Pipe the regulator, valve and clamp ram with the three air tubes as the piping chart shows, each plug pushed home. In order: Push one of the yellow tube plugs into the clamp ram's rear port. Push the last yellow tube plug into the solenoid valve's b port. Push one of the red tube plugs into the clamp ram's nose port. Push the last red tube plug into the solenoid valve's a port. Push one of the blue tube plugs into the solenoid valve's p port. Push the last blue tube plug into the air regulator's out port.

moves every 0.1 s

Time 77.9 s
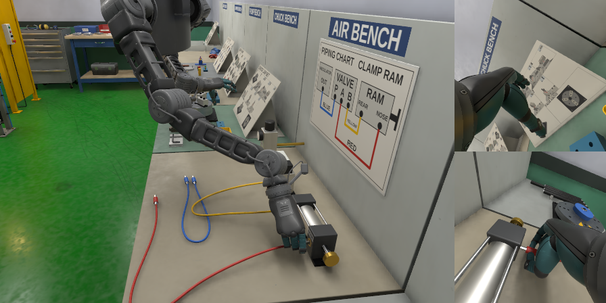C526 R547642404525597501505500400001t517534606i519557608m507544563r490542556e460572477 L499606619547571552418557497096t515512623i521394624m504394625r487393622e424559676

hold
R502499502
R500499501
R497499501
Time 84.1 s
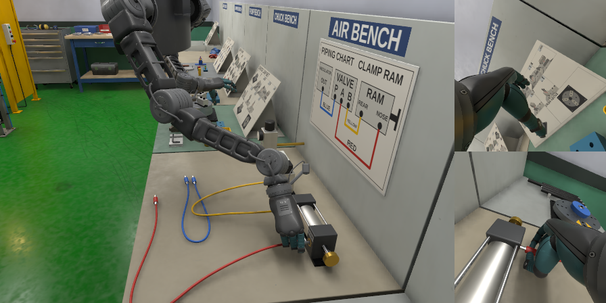C526 R547642405524597501501500400002t518534606i519557608m507545563r490543556e460572478 L499606619547571552418557497096t515512623i521394624m504394625r487393622e424559676

hold
hold
hold
hold
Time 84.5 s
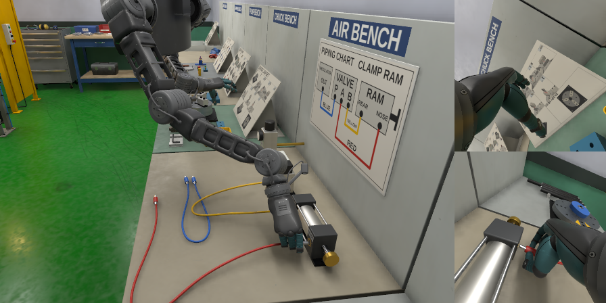C526 R546642405524597501501500400002t519534606i519556608m507545563r490543556e460573478 L499606619547571552418557497096t515512623i521394624m504394625r487393622e424559676

R499499499499497499500
R499497497499494498500
R501498497500495499500
R504499499500498499500
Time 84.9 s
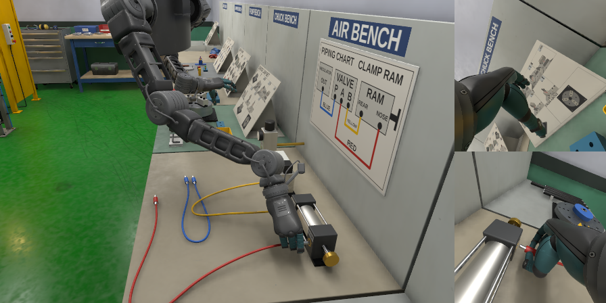C526 R546641404525597502507500400002t519534606i519556608m507545563r490543556e458573477 L499606619547571552418557497096t515512623i521394624m504394625r487393622e424559676

R505499501
R504500502
R504500501
R505499500
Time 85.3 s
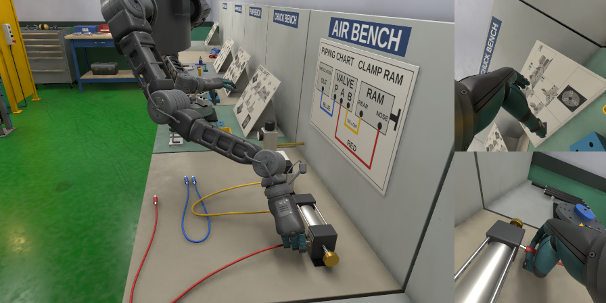C526 R547641404526597501507500400002t519534606i519557608m507545563r490543556e459573477 L499606619547571552418557497096t515512623i521394624m504394625r487393622e424559676

R505499501
hold
hold
R502499500
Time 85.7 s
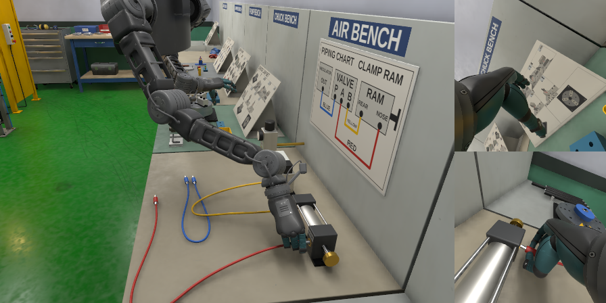C526 R547641404526597501507500400002t519534606i519557608m507545563r490543556e459572477 L499606619547571552418557497096t515512623i521394624m504394625r487393622e424559676

R500499500
R497499500e494501497
R496499500e493502497
R496500499
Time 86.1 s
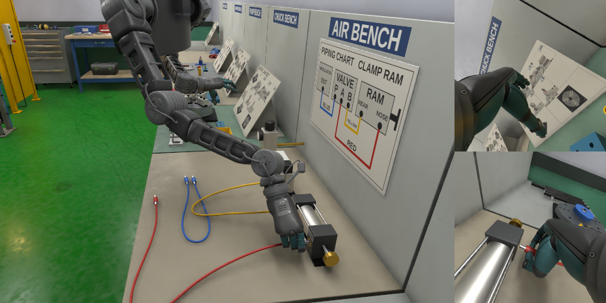C526 R546641404526597501507499400002t520534606i519556608m507545563r490543556e457573476 L499606619547571552418557497096t515512623i521394624m504394625r487393622e424559675

hold
hold
hold
R500501500500500505500
R501503500500500509500
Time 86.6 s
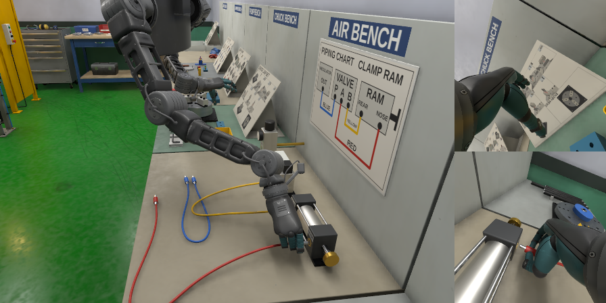C526 R546641404523597501507500400002t520534606i519556608m507545563r490543556e458573476 L499606619547571552418557497096t515512623i521394624m504394625r487393622e424559675

R503502500500500507500t501521487i505477482
R503501501
R503501501
R505500501
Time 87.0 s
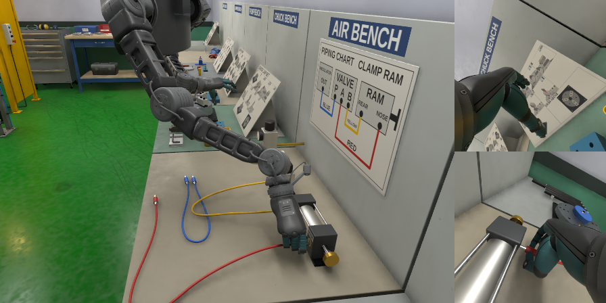C526 R547642404517598501507500400002t519534606i519557608m507545563r490543556e462570475 L499606619547571552418557497096t515512623i521394624m504394625r487393622e424559675

R505499500
R505499501500500500500
hold
hold
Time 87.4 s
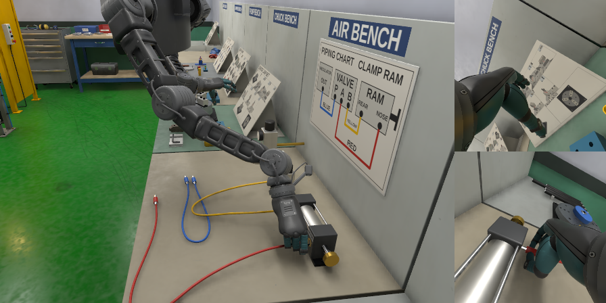C526 R547642404517599501507500400002t517534606i519557608m507545563r490543556e463569475 L499606619547571552418557497096t515512623i521394624m504394625r487393622e424559676

R507499502500503500500
R509498502500505500500
R509497502500504499500
hold
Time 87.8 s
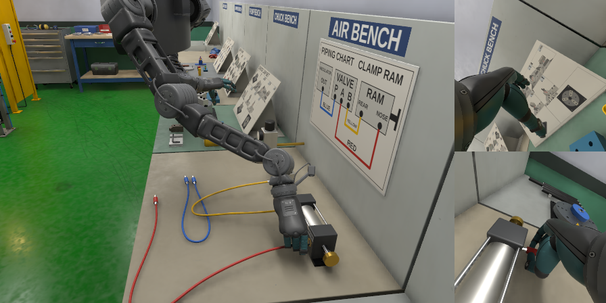C526 R547642404516599500502500400001t515535606i519557608m507545563r490543556e465567475 L499606619547571552418557497096t515512623i521394624m504394625r487393622e424559676

R508498503
hold
R508497503500499500500
R505498502500498500500
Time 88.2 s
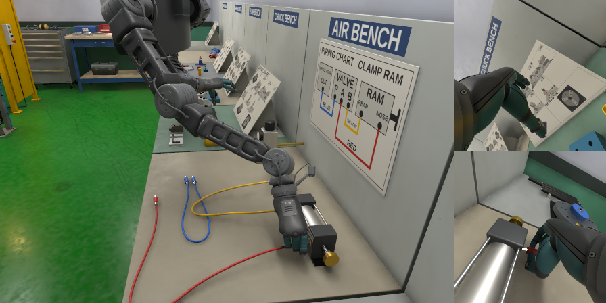C526 R547642404517599500501500400001t515535606i519557608m507545563r490543556e466567475 L499606619547571552418557497096t515512623i521394624m504394625r487393622e424559675

R501498502500497499500
R497498502500496499500
R495498501500496500500t506521487
R495499499
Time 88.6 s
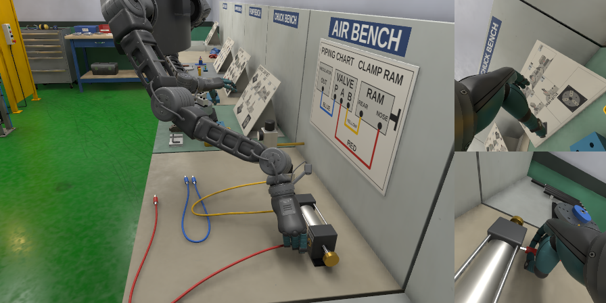C526 R546642404517599501507500400002t517534606i519557608m507545563r490543556e462570475 L499606619547571552418557497096t515512623i521394624m504394625r487393622e424559676

hold
hold
hold
hold
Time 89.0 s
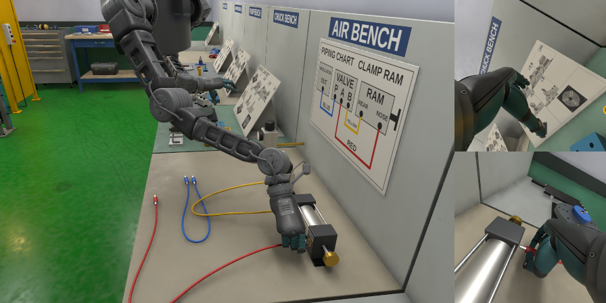C526 R546642404517599501507500400002t519534606i519556608m507545563r490543556e461571475 L499606619547571552418557497096t515512623i521394624m504394625r487393622e424559675

hold
R500501499
hold
hold
R500500500
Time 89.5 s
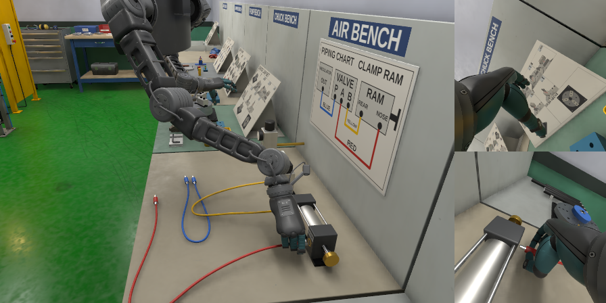C526 R546642404517599501507500400002t519534606i519556608m507545563r490543556e461570475 L499606619547571552418557497096t515512623i521394624m504394625r487393622e424559675

hold
hold
R500499501500498496500
R500498502500496491500
R498498502501496489500
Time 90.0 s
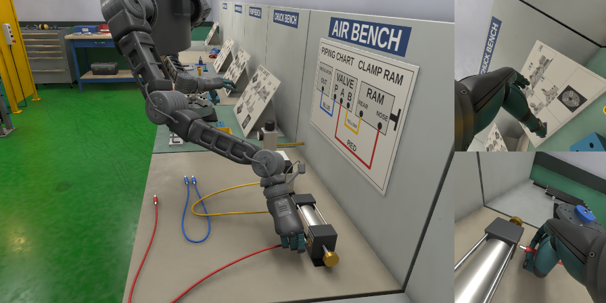C526 R546641404525597502510500401002t519534606i519556608m507545563r490543556e457573476 L499606619547571552418557497096t515512623i521394624m504394625r487393622e424559675

R499497502501496490500
R502497501500498494500
R503499501
R505500501500500499500
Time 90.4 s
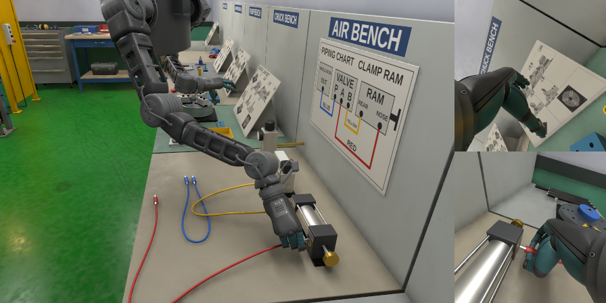C526 R547641405532595504513499401002t519534606i519556608m507545563r490543556e453575476 L499606619547571552418557497096t515512623i521394624m504394625r487393622e424559675

R505500501
R505500501
R505500501
hold
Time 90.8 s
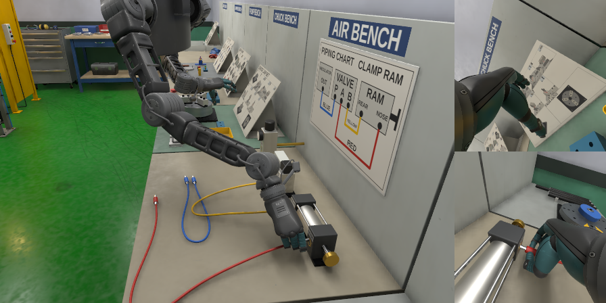C526 R547641405532595504513500401002t518534606i519557608m507545563r490543556e455575476 L499606619547571552418557497096t515512623i521394624m504394625r487393622e424559675

hold
R502499501
R499499501
R497499500
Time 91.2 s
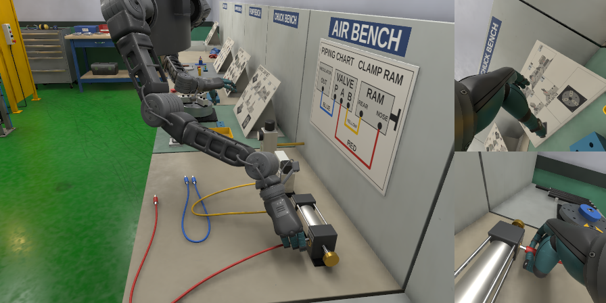C526 R547641405533594504513500401002t519534606i519556608m507545563r490543556e454575477 L499606619547571552418557497096t515512623i521394624m504394625r487393622e424559675

R496500500
R496500499
hold
hold
hold
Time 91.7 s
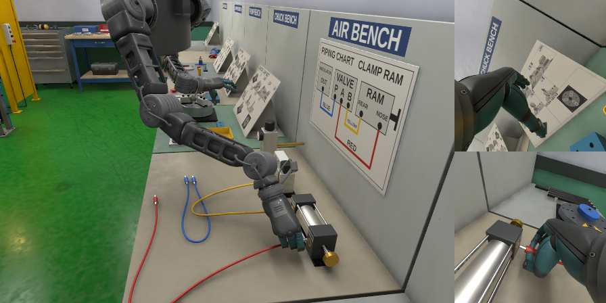C526 R546641405533594504513500401002t519534606i519556608m507545563r490543556e453576477 L499606619547571552418557497096t515512623i521394624m504394625r487393622e424559675

R500501500500501503500
R500502500500502505500
R501502500500503506500
R501502499500503506500
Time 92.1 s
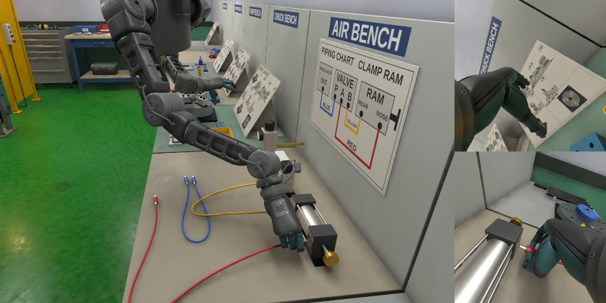C526 R546641405527596503510500401002t519534606i519556608m507545563r490543556e455574476 L499606619547571552418557497096t515512623i521394624m504394625r487393622e424559676

R502501499500502504500
R504500500
R504500501
R504499501
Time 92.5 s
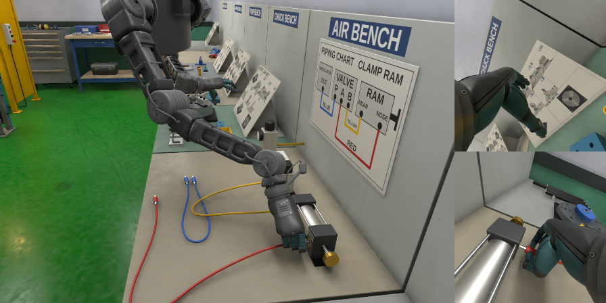C526 R547642405524597502509500400002t519534606i519556608m507545563r490543556e459572476 L499606619547571552418557497096t515512623i521394624m504394625r487393622e424559675

R504499500
R505500500
R505500501
hold
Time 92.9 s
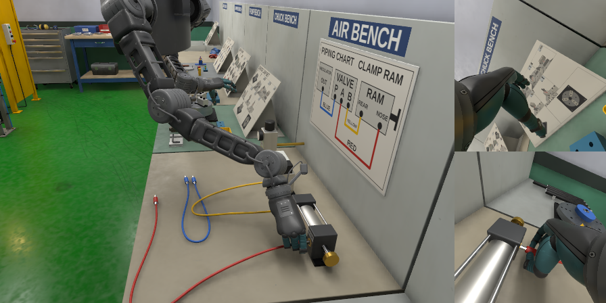C526 R547642404523597502508500400002t518534606i519557608m507545563r490543556e460572476 L499606619547571552418557497096t515512623i521394624m504394625r487393622e424559676

hold
hold
R505499501500500500500
hold
R504498501
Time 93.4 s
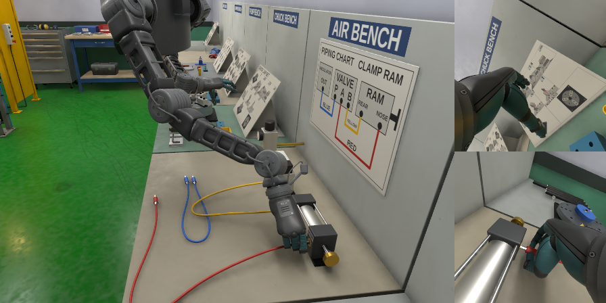C526 R547642404523597502508500400002t517534606i519557608m507545563r490543556e460571476 L499606619547571552418557497096t515512623i521394624m504394625r487393622e424559675

R503499501
R503500502
R502500502
hold
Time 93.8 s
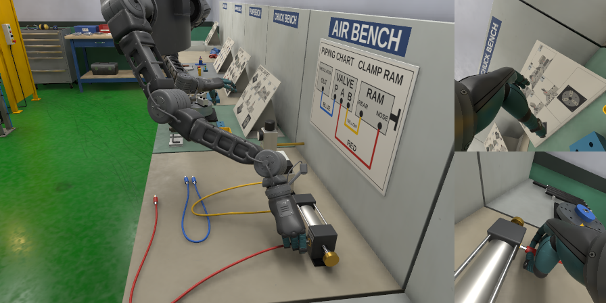C526 R547642404523597502508500400002t518534606i519557608m507545563r490543556e459572476 L499606619547571552418557497096t515512623i521394624m504394625r487393622e424559675

R502499502
R501499501
hold
R501500500
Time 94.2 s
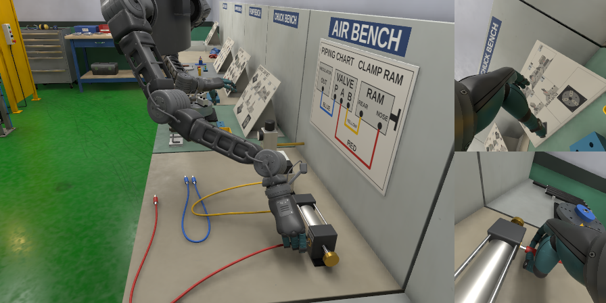C526 R547642405523597502508500400002t518534606i519557608m507545563r490543556e459572476 L499606619547571552418557497096t515512623i521394624m504394625r487393622e424559675

R501500499
R502500498
R503499499
hold
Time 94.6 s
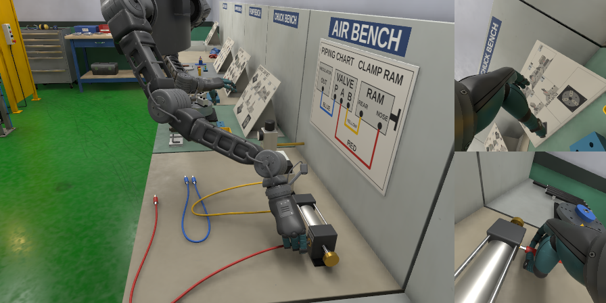C526 R547642404523597502508500400002t518534606i519556608m507545563r490543556e460572476 L499606619547571552418557497096t515512623i521394624m504394625r487393622e424559676

R503499500
R504498500
R504498501
hold
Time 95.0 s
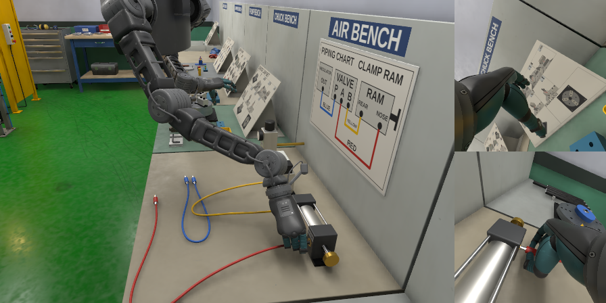C526 R547642404523597502508500400002t518534606i519557608m507545563r490543556e460571476 L499606619547571552418557497096t515512623i521394624m504394625r487393622e424559676

R503499500
R502500499
R502500500
R501500501
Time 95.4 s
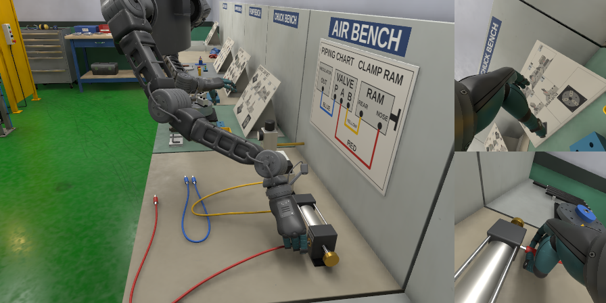C526 R547642404523597502509500400002t518534606i519556608m507545563r490543556e460571476 L499606619547571552418557497096t515512623i521394624m504394625r487393622e424559676

R501500500
R502500500
R503500500
R503500500
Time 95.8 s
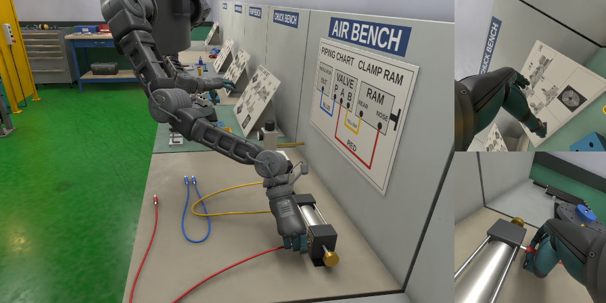C526 R547642404523597502508500400002t518534606i519556608m507545563r490543556e460571476 L499606619547571552418557497096t515512623i521394624m504394625r487393622e424559676

R504499501
R504499501
R504499501
R503500500
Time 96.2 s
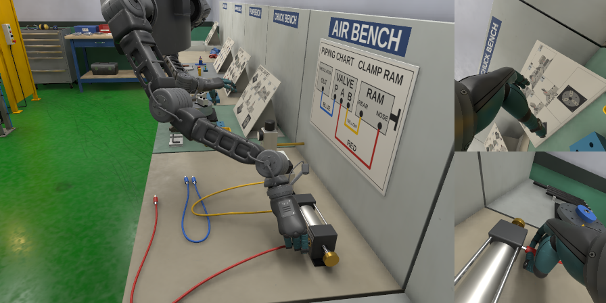C526 R548642404523597502508500400002t518534606i519556608m507545563r490543556e461571476 L499606619547571552418557497096t515512623i521394624m504394625r487393622e424559675

R504500501
R504499501500500501500
R504499501
R505499501
